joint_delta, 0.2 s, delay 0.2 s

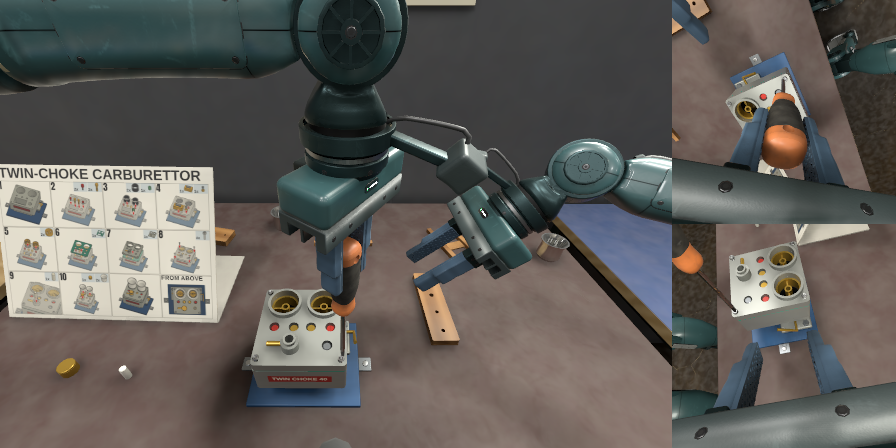R joints 95 62 -94 114 125 -55 -49, 415 -118 219, 1 72 -70, 100 0 1, 43. L joints 118 15 -90 106 118 -90 -37, 335 -9 296, 1 0 -100, -79 61 -1, 31. Torso joints 377. Base. Head 0 37. Camera 116 0 519, 80 0 -60, 0 -100 0

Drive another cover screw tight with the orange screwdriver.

R501500500500500500500500 L578493418494564566999469 B500500500
